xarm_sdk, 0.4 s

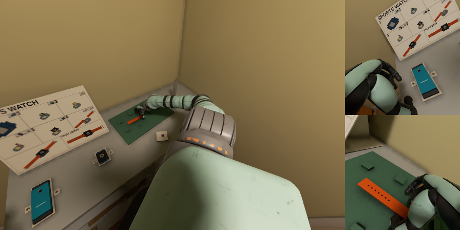R 453 -490 824, 12 32 -94, 93 -36 0, 32, tips 13 9 91, 13 70 92, 5 37 62. L 467 145 973, -7 -23 -97, -96 28 0, 22, tips 13 -15 91, 13 -63 92, 5 -37 62. Base. Head -67 46. Camera 55 -75 1440, 23 -64 -74, -92 -39 6
right.set_servo_cartesian([452.7, -490.1, 824.0, -179.8, -20.1, 69.1])
right.set_gripper_position(339)
right.move_thumb(12.5, 8.7, 91.4)
right.move_index(12.6, 70.0, 91.8)
right.move_middle(5.2, 36.8, 62.0)
left.set_servo_cartesian([467.0, 144.7, 972.6, -179.9, -14.1, -106.2])
left.set_gripper_position(235)
left.move_thumb(13.1, -15.3, 90.5)
left.move_index(13.4, -63.4, 91.6)
left.move_middle(5.1, -36.9, 62.1)
base.move(0.0, 0.0, 0.0)
head.move(-67.0, 46.1)

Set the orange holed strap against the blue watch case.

right.set_servo_cartesian([452.6, -489.2, 821.8, -179.8, -19.9, 69.1])
right.set_gripper_position(341)
right.move_thumb(12.5, 8.6, 91.4)
right.move_index(12.4, 70.0, 91.8)
right.move_middle(5.3, 36.2, 61.7)
left.set_servo_cartesian([466.9, 144.7, 972.5, -179.9, -14.1, -106.2])
left.set_gripper_position(239)
left.move_thumb(13.2, -14.6, 90.4)
left.move_index(13.3, -63.5, 91.5)
left.move_middle(5.2, -36.9, 62.3)
head.move(-66.8, 46.0)
